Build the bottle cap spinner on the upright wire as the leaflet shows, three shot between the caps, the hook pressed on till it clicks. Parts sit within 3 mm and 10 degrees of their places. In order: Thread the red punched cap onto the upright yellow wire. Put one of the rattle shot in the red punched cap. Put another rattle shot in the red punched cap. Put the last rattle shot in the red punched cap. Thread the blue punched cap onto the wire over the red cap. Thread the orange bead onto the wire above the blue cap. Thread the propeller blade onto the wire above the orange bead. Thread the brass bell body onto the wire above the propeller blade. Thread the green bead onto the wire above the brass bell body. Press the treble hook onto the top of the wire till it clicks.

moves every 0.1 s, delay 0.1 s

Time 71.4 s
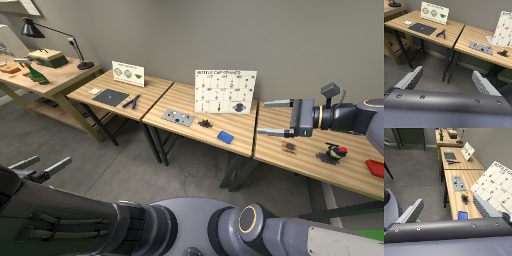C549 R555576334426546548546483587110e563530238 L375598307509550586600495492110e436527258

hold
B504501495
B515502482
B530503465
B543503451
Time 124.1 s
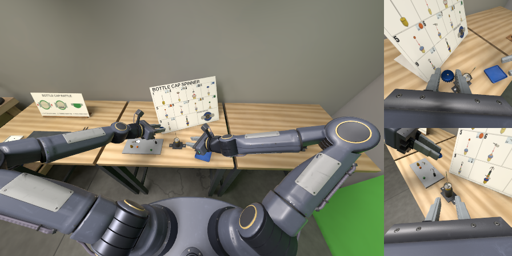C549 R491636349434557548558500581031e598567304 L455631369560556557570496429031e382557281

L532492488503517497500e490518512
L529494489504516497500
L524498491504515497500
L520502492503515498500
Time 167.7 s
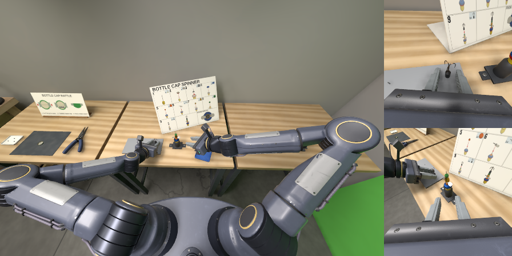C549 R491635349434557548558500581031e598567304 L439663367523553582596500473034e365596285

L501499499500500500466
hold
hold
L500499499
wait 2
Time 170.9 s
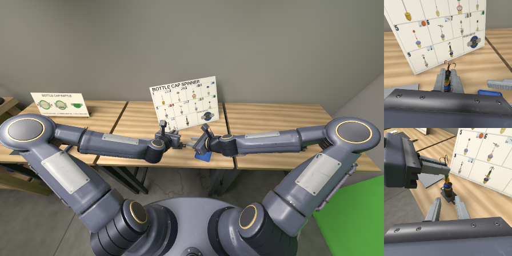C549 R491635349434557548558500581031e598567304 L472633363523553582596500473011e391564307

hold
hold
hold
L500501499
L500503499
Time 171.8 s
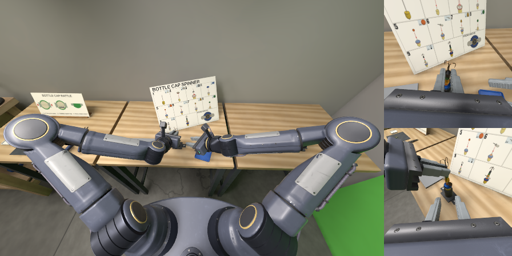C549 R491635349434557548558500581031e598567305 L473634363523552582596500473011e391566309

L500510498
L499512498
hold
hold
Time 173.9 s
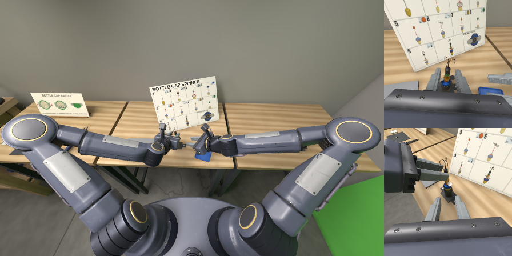C549 R491635349434557548558500581031e598567304 L472635360523553582596500473031e391565307

L491492465e496481474
L491491466498500501500e499476468
L492491472497500501500
L494493479497500501500
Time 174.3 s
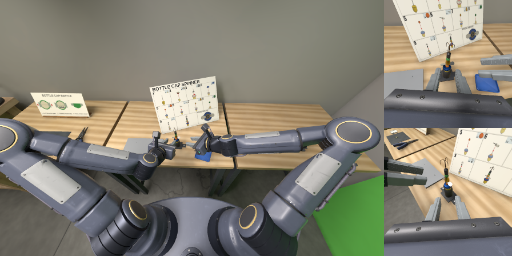C549 R491636349434557548558500581031e598567304 L468631346522555580596500473031e389557297

L497494486
L499496493499500500500
hold
hold
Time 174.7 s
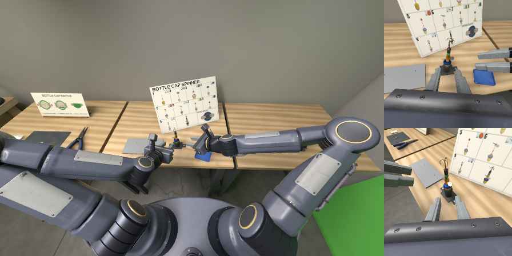C549 R491636349434557548558500581031e598567305 L466629341522557579596500473031e391550285

hold
hold
hold
hold
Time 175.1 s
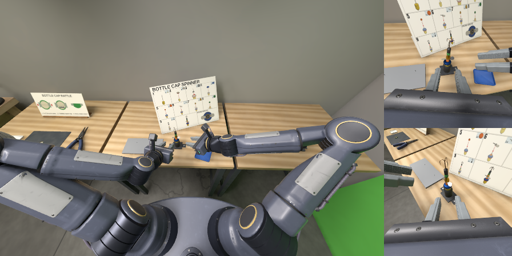C549 R491636349434557548558500581031e598567305 L466629341522557579596500473031e391550285

hold
hold
hold
hold
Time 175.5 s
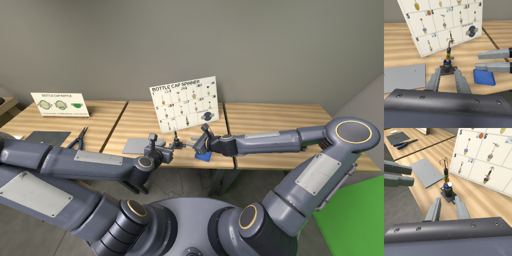C549 R491636349434557548558500581031e598567304 L466629341522557579596500473031e391550285

done
